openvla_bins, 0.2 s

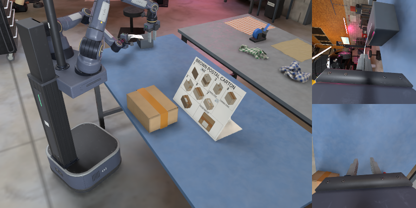R -27 -435 1939, -1 79 61, 66 -45 59, 36. L -210 -534 2299, 36 -49 79, -4 84 54, 0. Base. Camera 1083, 1 -79 -61

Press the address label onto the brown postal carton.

128 128 128 128 128 128 83 124 118 114 128 132 131 10 128 128 128
